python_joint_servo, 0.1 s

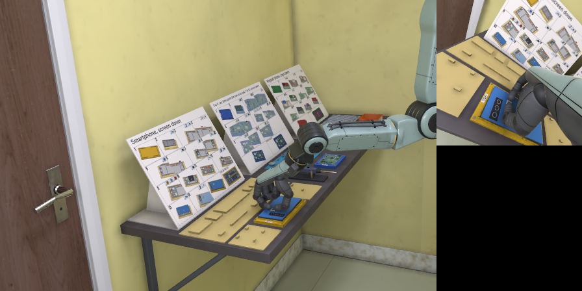R joints -42 0 95 -27 -69 49, 486 262 18, 0 0 -100, 100 -6 0, 1, tips 22 42 128, 24 70 130, 8 54 77, -13 51 69. Torso joints 770. Base. Camera -142 1501 649, 52 -80 -29, -85 -52 -9
arm.servo_j([-0.725, -0.008, 1.661, -0.475, -1.204, 0.858])
arm.gripper.move(0.001)
arm.move_thumb(0.022, 0.042, 0.128)
arm.move_index(0.024, 0.070, 0.130)
arm.move_middle(0.008, 0.054, 0.077)
arm.move_ring(-0.013, 0.051, 0.069)
torso.move(0.770)
base.move(0.000, 0.000, 0.000)

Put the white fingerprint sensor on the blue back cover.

arm.servo_j([-0.725, -0.008, 1.660, -0.475, -1.203, 0.858])
arm.gripper.move(0.002)
arm.move_thumb(0.022, 0.041, 0.128)
arm.move_index(0.024, 0.071, 0.130)
arm.move_middle(0.008, 0.053, 0.078)
arm.move_ring(-0.013, 0.050, 0.069)
